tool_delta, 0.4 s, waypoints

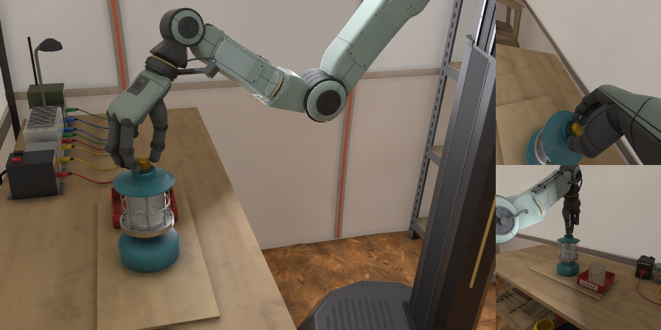R -193 457 896, 0 100 1, -70 1 -71, 32, tips 19 31 149, 31 82 150, 8 82 150, -13 49 79. Base. Camera 698, 1 46 89, 100 -2 0

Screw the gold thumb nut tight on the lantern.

R499500499499500425493t500505500i500496500m500496500r500500500 B501500500
